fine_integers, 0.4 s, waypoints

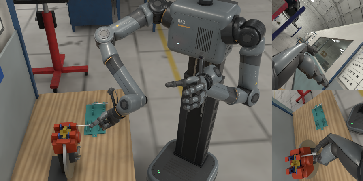R 593 -233 255, 75 -53 -40, -61 -30 -74, 0, tips 17 34 123, 24 57 125, 6 44 66, -13 42 59. L 559 137 586, 81 -58 4, -55 -79 -27, 96, tips 17 13 122, 29 -106 123, 6 -107 125, -18 -107 121. Camera 1218 428 1121, -66 -45 -60, -56 83 0
59292,-23283,25495,-17807,17421,-16144,20,1668,3400,12331,2441,5735,12495,560,4405,6555,-1344,4206,5877,55868,13669,58596,18278,-8721,20670,9600,1685,1262,12197,2906,-10596,12350,560,-10688,12460,-1799,-10703,12099

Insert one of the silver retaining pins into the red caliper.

59306,-23305,25531,-17803,17405,-16159,550,1651,2970,12344,2448,6012,12518,560,4403,6565,-1345,4203,5886,55863,13686,58597,18280,-8719,20674,9600,1683,1261,12197,2905,-10594,12350,560,-10686,12460,-1800,-10705,12098
